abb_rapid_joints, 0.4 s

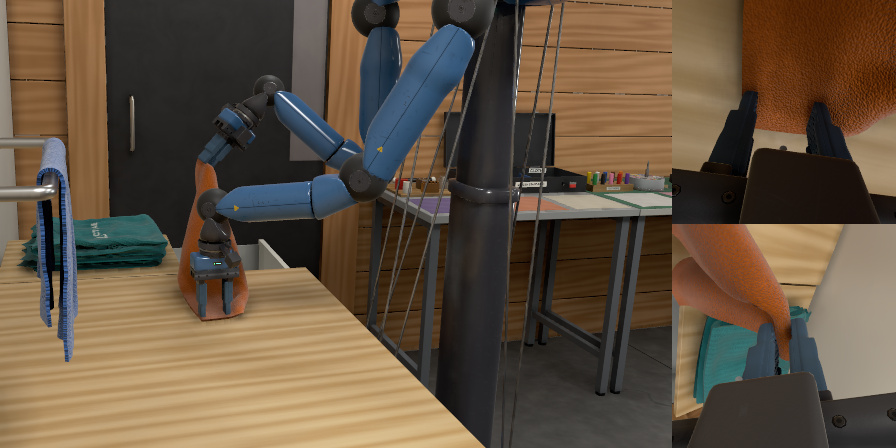R joints 22 -9 139 19 -90 -134, 459 -291 1097, 67 7 -73, 63 46 62, 13. L joints -31 21 60 0 -81 -55, 488 -27 819, 0 0 -100, -100 -7 0, 42. Torso joints 787. Base. Camera 765 1517 1384, -32 -92 -23, -95 32 4
T_ROB_R: MoveAbsJ [21.9,-9.3,138.9,18.7,-90.4,-134.5], vmax, fine, tool0;
T_ROB_R: g_MoveTo 13.4;
T_ROB_L: MoveAbsJ [-30.8,21.4,59.9,0.0,-81.4,-55.0], vmax, fine, tool0;
T_ROB_L: g_MoveTo 42.5;
Set_torso [786.9];
Set_base [0.0,0.0,0.0];

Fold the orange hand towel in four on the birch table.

T_ROB_R: g_MoveTo 6.9;
T_ROB_L: MoveAbsJ [-30.8,21.6,58.9,0.0,-80.6,-55.0], vmax, fine, tool0;
Set_base [0.0,-0.2,0.0];
